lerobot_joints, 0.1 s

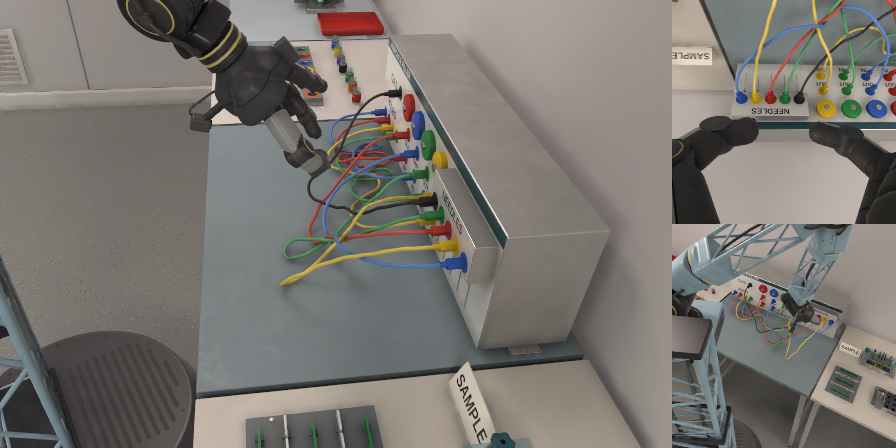R joints 90 49 28 137 -21 -29 -119, 408 -431 1149, 59 -23 -78, 42 91 5, 48, tips 0 -37 158, 30 124 157, 0 35 160, -30 125 157. Torso joints 858. Camera 34 -1026 1566, 44 65 -62, 84 -54 3
{"j1.pos": 89.7, "j2.pos": 49.1, "j3.pos": 28.1, "j4.pos": 137.1, "j5.pos": -20.5, "j6.pos": -28.8, "j7.pos": -119.2, "grip.pos": 32, "thumb_x.pos": 0.0, "thumb_y.pos": -36.8, "thumb_z.pos": 158.1, "index_x.pos": 30.3, "index_y.pos": 124.4, "index_z.pos": 156.9, "middle_x.pos": 0.0, "middle_y.pos": 34.8, "middle_z.pos": 160.1, "ring_x.pos": -30.3, "ring_y.pos": 124.9, "ring_z.pos": 156.9, "t1.pos": 858.0}

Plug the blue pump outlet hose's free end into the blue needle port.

{"done": true}
